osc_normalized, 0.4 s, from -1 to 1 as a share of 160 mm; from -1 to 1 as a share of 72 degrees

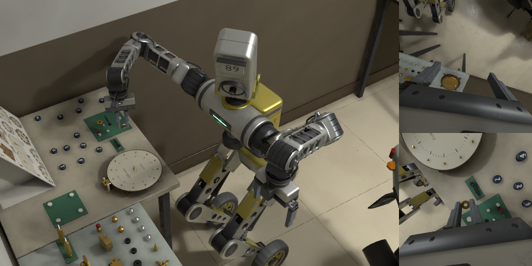R 345 -293 82, 9 19 -98, 89 -45 0, 19. L 325 466 334, 0 0 -100, 0 100 0, 110. Base. Camera 1021 1009 1469, -45 -55 -70, -78 62 1

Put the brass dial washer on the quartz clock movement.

[0.230, 0.598, -0.005, -0.081, 0.041, 0.001, 1.00, 0.000, 0.000, 0.000, 0.000, 0.000, 0.000, -1.00, 0.000, 0.000, 0.000]
